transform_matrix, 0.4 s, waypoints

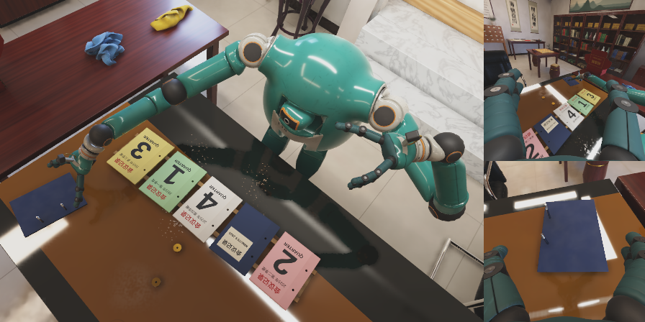R 717 -580 839, 73 -27 -63, -36 -93 -2, 126, tips 0 -93 133, 12 92 135, -12 92 135. L 390 172 1281, 58 -81 -7, -81 -58 6, 126, tips 0 75 145, 12 -74 147, -12 -74 147. Base. Camera 887 114 1904, -48 -19 -86, -50 86 9
right matrix: 0.583 -0.364 0.727 0.717 -0.244 -0.931 -0.270 -0.580 0.775 -0.020 -0.631 0.839; gripper: 0.126; thumb: 0.000 -0.093 0.133; index: 0.012 0.092 0.135; middle: -0.012 0.092 0.135
left matrix: 0.086 -0.813 0.576 0.390 -0.021 -0.579 -0.815 0.172 0.996 0.058 -0.067 1.281; gripper: 0.126; thumb: 0.000 0.075 0.145; index: 0.012 -0.074 0.147; middle: -0.012 -0.074 0.147
base: 0.000 0.000 0.000

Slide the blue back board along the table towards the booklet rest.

right matrix: 0.591 -0.372 0.716 0.715 -0.239 -0.928 -0.285 -0.584 0.771 -0.002 -0.637 0.824; thumb: 0.000 -0.091 0.135; index: 0.012 0.089 0.137; middle: -0.012 0.089 0.137
left matrix: 0.086 -0.813 0.576 0.390 -0.022 -0.579 -0.815 0.172 0.996 0.057 -0.067 1.281
